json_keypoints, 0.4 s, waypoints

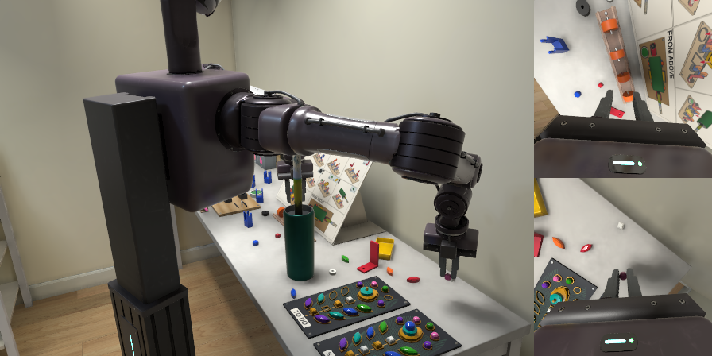R 430 -449 882, 20 5 -98, 32 -95 1, 13. L 475 77 925, 0 0 -100, 74 -67 0, 35. Base. Camera -490 -816 1460, 65 69 -33, 71 -70 -5
{"right": {"points": [405.9, -455.3, 999.5, 425.1, -433.1, 882.0, 435.6, -464.4, 882.4]}, "left": {"points": [475.0, 77.6, 1044.6, 495.7, 58.9, 924.7, 454.6, 96.0, 924.6]}, "base": [0.0, 0.0, 0.000]}

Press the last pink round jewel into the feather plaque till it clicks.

{"right": {"points": [344.8, -379.8, 995.3, 364.8, -361.9, 877.9, 372.2, -380.5, 878.0]}, "left": {"points": [475.3, 77.3, 1044.5, 495.9, 58.7, 924.5, 454.9, 95.8, 924.4]}, "base": [0.1, 0.1, 0.000]}
